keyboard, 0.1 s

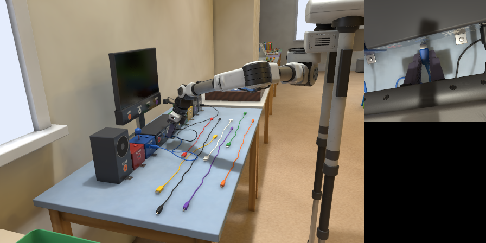R -82 445 1275, -40 91 15, 35 0 94, 16. Base. Camera 500, -2 29 96, 100 6 0

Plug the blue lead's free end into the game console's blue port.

> a3 w2 x16
